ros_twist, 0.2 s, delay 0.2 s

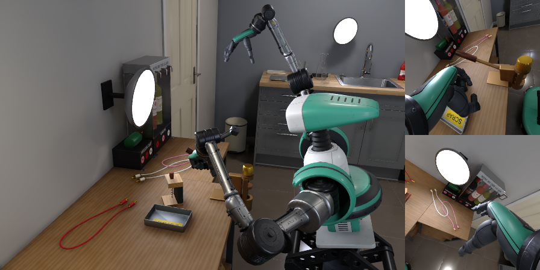R 482 -240 508, 0 0 -100, 100 0 0, 96, tips 15 -12 123, 21 106 124, 4 106 125, -13 107 122, -28 104 102. L 464 185 173, -18 -18 -97, -70 71 -1, 12, tips 17 -28 106, 18 -66 108, 6 -43 74, -10 -40 66, -21 -39 60. Base. Camera 146 1162 720, 31 -88 -37, -94 -34 2

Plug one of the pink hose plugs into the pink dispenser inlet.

right_twist: {linear: {x: 0.000, y: 0.000, z: 0.000}, angular: {x: 0.00, y: 0.00, z: 0.00}}
right_gripper: {position: 0.096}
right_thumb: {thumb_x: 0.000, thumb_y: 0.000, thumb_z: 0.000}
right_index: {index_x: 0.000, index_y: 0.000, index_z: 0.000}
right_middle: {middle_x: 0.000, middle_y: 0.000, middle_z: 0.000}
right_ring: {ring_x: 0.000, ring_y: 0.000, ring_z: 0.000}
right_little: {little_x: 0.000, little_y: 0.000, little_z: 0.000}
left_twist: {linear: {x: 0.000, y: 0.000, z: 0.000}, angular: {x: 0.00, y: 0.00, z: 0.00}}
left_gripper: {position: 0.012}
left_thumb: {thumb_x: 0.000, thumb_y: 0.000, thumb_z: 0.000}
left_index: {index_x: 0.000, index_y: 0.000, index_z: 0.000}
left_middle: {middle_x: 0.000, middle_y: 0.000, middle_z: 0.000}
left_ring: {ring_x: 0.000, ring_y: 0.000, ring_z: 0.000}
left_little: {little_x: 0.000, little_y: 0.000, little_z: 0.000}
cmd_vel: {linear: {x: 0.025, y: -0.191}, angular: {z: 0.08}}
